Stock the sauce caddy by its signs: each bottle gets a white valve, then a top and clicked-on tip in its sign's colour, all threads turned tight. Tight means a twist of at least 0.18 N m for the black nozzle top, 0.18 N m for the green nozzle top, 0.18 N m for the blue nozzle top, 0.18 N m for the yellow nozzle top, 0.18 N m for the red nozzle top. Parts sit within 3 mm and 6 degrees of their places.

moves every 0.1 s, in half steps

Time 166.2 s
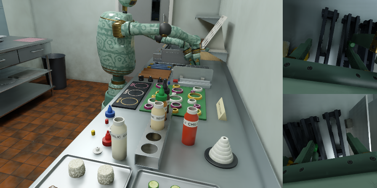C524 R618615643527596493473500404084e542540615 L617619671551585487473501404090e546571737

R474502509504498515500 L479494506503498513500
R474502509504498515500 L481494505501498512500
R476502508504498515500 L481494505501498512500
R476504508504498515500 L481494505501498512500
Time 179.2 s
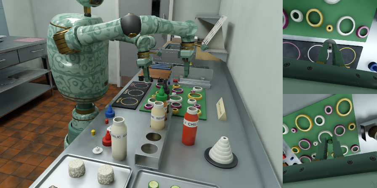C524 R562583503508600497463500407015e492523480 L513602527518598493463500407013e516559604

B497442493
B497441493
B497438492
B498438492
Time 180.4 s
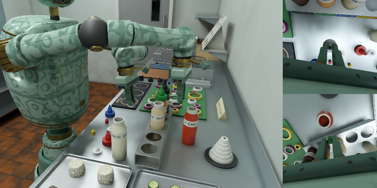C524 R541583425508600496457500410015e469523405 L494602453517598492458500409013e501559529

B499468496
B499475497
B499481498
B500488498
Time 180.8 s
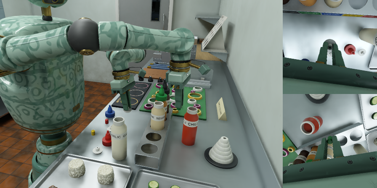C524 R537583414508600496457500410015e465523394 L491602442517598492457500410013e498559517

hold
hold
hold
hold
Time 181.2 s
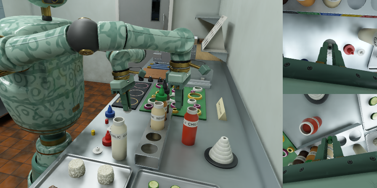C524 R537583414508600496457500410015e465523393 L491602442517598491457500410013e498559515

hold
hold
hold
hold
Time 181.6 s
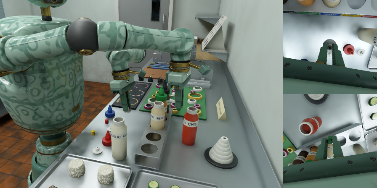C524 R537583414508600496456500410015e465523393 L491602442517598492457500410013e498559515

R498476501 L489488521
R496454508500496500500 L479474541
R487452530500486500500 L469462564
R479464551500474500500 L462456579
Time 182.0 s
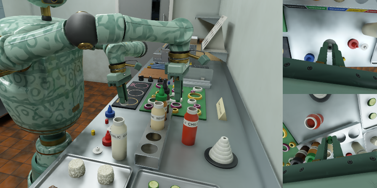C524 R536576418508600497463500407015e464519394 L486596451518598491457499410013e500555522

R474478565500468500500 L459454584
R473488571500466500500 L459454582
R472494572500464500500 L467462568
R471494570500464500500 L476472551
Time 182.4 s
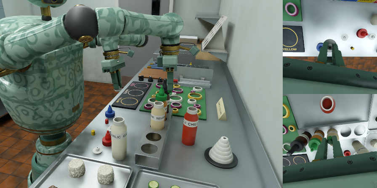C524 R530573432509600498488499401015e463515396 L479587467518598491457499410013e501544534

R472494569501464502500 L486484528
R474496568501464502500
R476496561503468500500
R479496551502474499500
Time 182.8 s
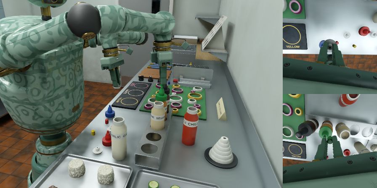C524 R525572446509600501512500401015e463514401 L478586469517598491457500410013e501541537

R487496530500486500500
hold
hold
hold
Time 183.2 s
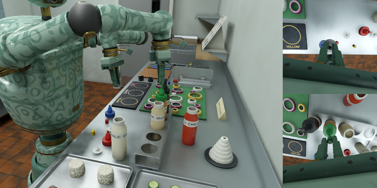C524 R524572448508600501516500401015e463513403 L478586469517598491457500410013e501541537

hold
R504500502
R510504503
R510512503
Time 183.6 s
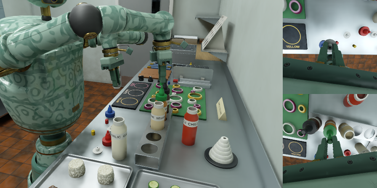C524 R526573449508600501516500401015e464514404 L477586469517598491457500410013e501541537

R503520500
R498524501
R497524500
R498522501
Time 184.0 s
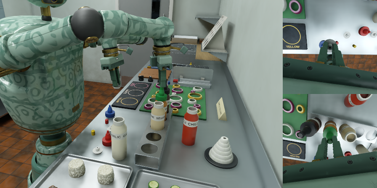C524 R526577449509600501516500401015e465517403 L477586469517598491457500410013e501541537

R500522500
R500524500
R500520500
R499508498
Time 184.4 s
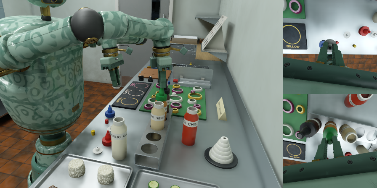C524 R526578449509600501516500401015e465517403 L477586469517598491457500410013e501542537

R499496498
R500488500
R500482500
R497482500
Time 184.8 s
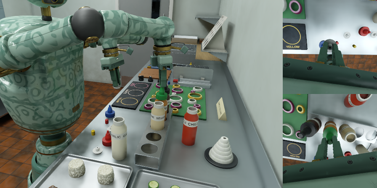C524 R526577449508600501516500401015e465517404 L478586469517598491457500410013e501541537

hold
R498496501
hold
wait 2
R498500501
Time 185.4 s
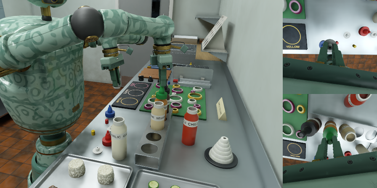C524 R526576449508600501516500401015e465516404 L478586469517598491457500410013e501541537

R500506503
R501510502
R500508500
R497504500
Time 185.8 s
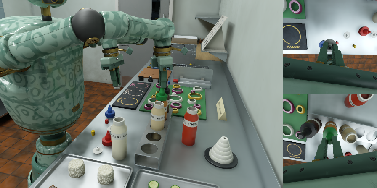C524 R526578449508600501516500401015e465517404 L478586469517598491457500410013e501541537

R497500500500500500517
hold
hold
hold
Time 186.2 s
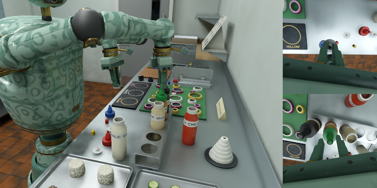C524 R526578449508600501516500401032e465517404 L478586469517598491457500410013e501541537

R498496501
R497476500
R494458495
R473468475
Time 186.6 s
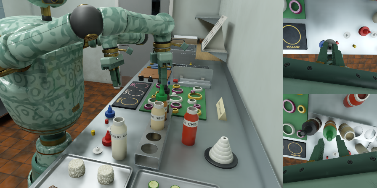C524 R525573448509600501516500401032e464515404 L478586469517598491457500410013e501541537

R451492452 L497496500
R437510435 L499476496e499486496
R431518429 L505456494502496499500e498466491
R428522429 L521458481502484499500
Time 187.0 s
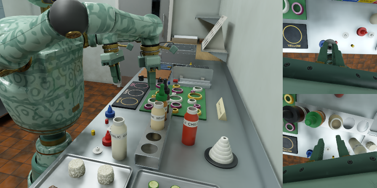C524 R512576435509600501516500401032e458511386 L478580468518598492459500409013e500538536

R428524429500500500500 L537474466500472500500
R430524428 L547490456500466500500
R428524426 L549502452500464500500
R427524428 L549506452500464500500
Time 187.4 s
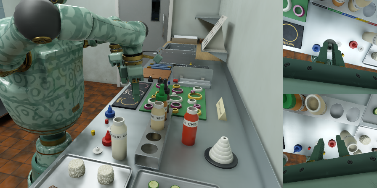C524 R498581420509600502516500401032e447511368 L488579459518598497482500402013e500533530

R428524429 L550506454499464498500
R428524429 L550506454499462498500
R432522431 L549508452499462498500
R446518446e440506455 L549508452499464498500
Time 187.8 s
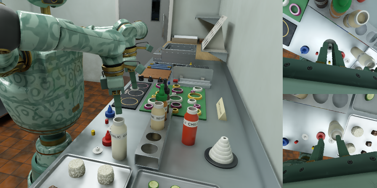C524 R484586406509600502516500401032e433514354 L499580449519598502510500400013e499532520

R460514460 L552506453499464498500
R478506481 L550506454499464498500
R492502493 L549508452499462498500
L549508452499462498500
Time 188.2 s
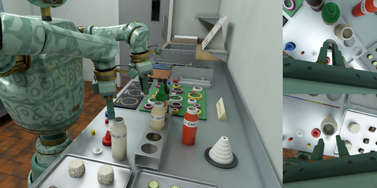C524 R480587402509600501516500401032e427515350 L510582439517598507536500407013e497532509

L550506454500464500500
R498498501 L543506457500468500500
L536506465500472497500
L521504479
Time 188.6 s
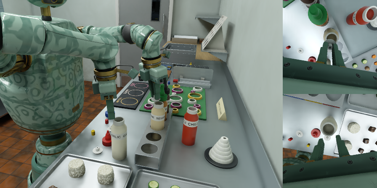C524 R480587402509600501516500401032e427515350 L519583431516598511556501417013e492533496

L507500492499494498500
hold
hold
L510502510
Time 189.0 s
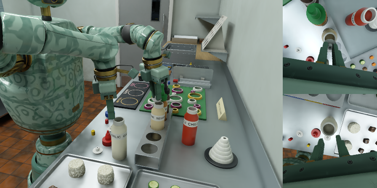C524 R480587402509600501516500401032e427515350 L519583431516598511557500418013e491533494

L518506517
L514512515
L504518505
L498520501
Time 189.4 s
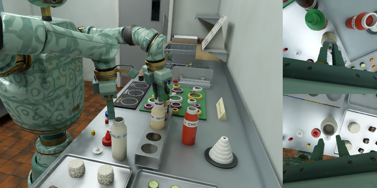C524 R480587402509600501516500401032e427515350 L522586433516598511557500418013e493535496

L497520500
hold
L500504500
L500500500
hold
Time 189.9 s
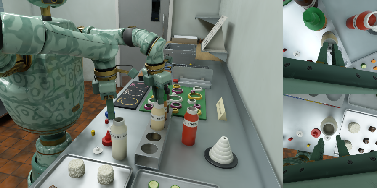C524 R480587402509600501516500401032e427515350 L522588433516598511557500418013e493537496

L498500501500500500517
hold
hold
hold
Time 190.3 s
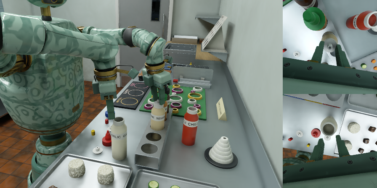C524 R480587402509600501516500401032e427515350 L522588433516598511557500418030e493537496

R500500500502498499500 L500496500
R501498502503490490500 L497476502
R504498502504480479500 L489458509
R504496502506476475500 L463472531497498502500
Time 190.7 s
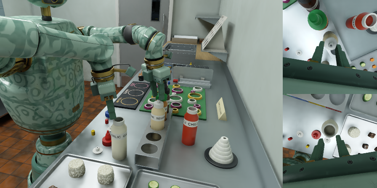C524 R481587402518598505526500403032e425516348 L520583434516598511557500418030e493534497

R504496505508474474500 L434496555496494505538
R505496506508474474500 L421512571496492508500
R505496506511474474500 L416516574496492508500
R504496505512474476500 L413518574496494508500
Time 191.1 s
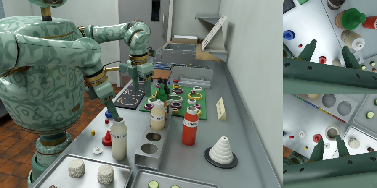C524 R482586403534593516544500410032e416522342 L503585449512599507561499421068e498531514

R504496505513474477500 L415518573496494508500e512504571
R503496508515474476500 L416516572496492508500
R503496508516474478500 L415518573497492510500
R502494506516474478500 L415520573497492510500
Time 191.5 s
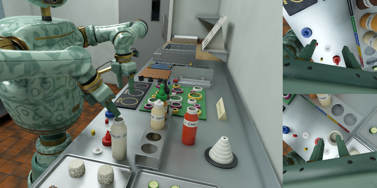C524 R482585404544584533560500420032e407529338 L486589463507600504565499424068e500531529

R500494507517474479500 L416526572496492508500
R499494508520474480500 L423542567496492508500
R500494507521474481500 L433562557498494507500
R500496507519474483500 L449580542498494507500e503568523
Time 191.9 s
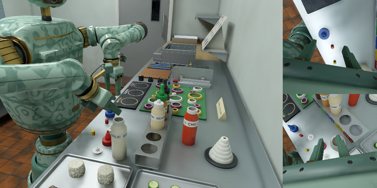C524 R482584406546571553575501433032e399536336 L471600476503600502568499427068e500535539

R500494507521474481500 L465590527496494505500
R498494507522474483500 L481580515498496504500
R498492507523474485500 L492560506
R495492506523474485500 L498532501498500501500
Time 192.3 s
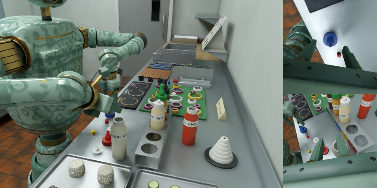C524 R482583407542556571586501448032e396541335 L467615479500600500570500429068e500549542

R495492506525474486500 L500510500
R496492508524474489500
R496492508524472489540
R495492506524474489500
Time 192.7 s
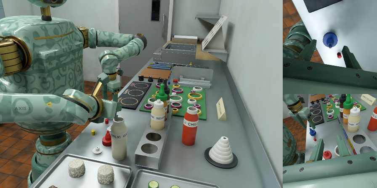C524 R481582408531539587594501466049e398544335 L467615479500600500570500429068e500551542

R495492504523478490500
R497494502514486495500 L498500501
hold
R498498501502500499500
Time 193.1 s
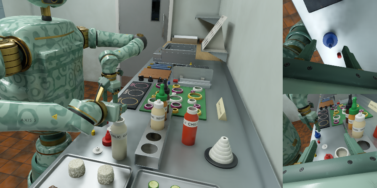C524 R481581408525531592597500474072e401546336 L467616479500600500570500429068e500551542

hold
hold
hold
L499516498
L499532498
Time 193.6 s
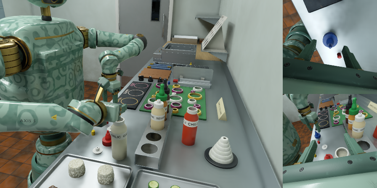C524 R481581408525530592596500474072e401547336 L467617479500600500570500429068e500552542

L499540498
L499540498500498500500
L499540498
L499534498
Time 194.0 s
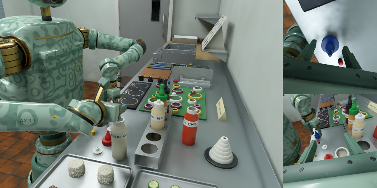C524 R481581408525530592596500474072e401547335 L467626478500600500571500429068e499559542

L499522498
hold
hold
L500498500500500500469
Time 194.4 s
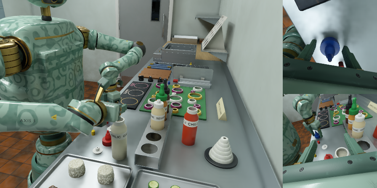C524 R481581408525530592596500474072e401547335 L467628478500600500571500429068e498561541

hold
hold
hold
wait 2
L500472500500498500500
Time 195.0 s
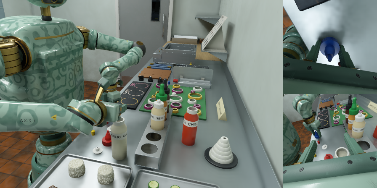C524 R481581408525530592596500474072e401547335 L467628478500600500571500429046e498561541

L503448498500494500500e507464500
L511446491500482500500
R498500501 L521456484500470500500
L525466481500464500500
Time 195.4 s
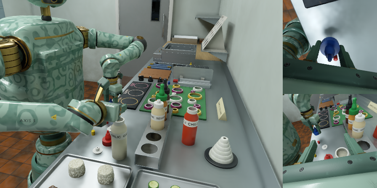C524 R481581408525530592596500474072e401547336 L470618476500600500579500438046e500553541

L525474481500462500500
L525480481501462502500
L527480479500462500500
L527480479500462500500
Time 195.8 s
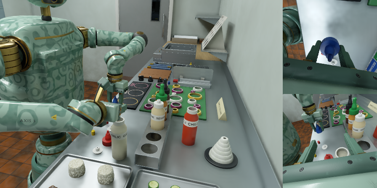C524 R481581409525530592596500474072e401547336 L476613472500600500593500463046e500547538

L525480481500462500500
L525480481500462500500
L525480481500462500500
L525480481500462500500
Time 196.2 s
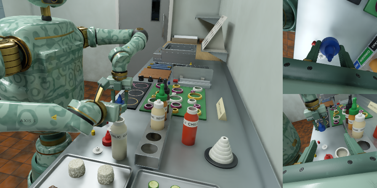C524 R481581408525530592596500474072e401547335 L481609468500600500600500490046e501542536

L525480481500462500500
L525480481500462500500
L525480481500462500500
L525478481500462500500
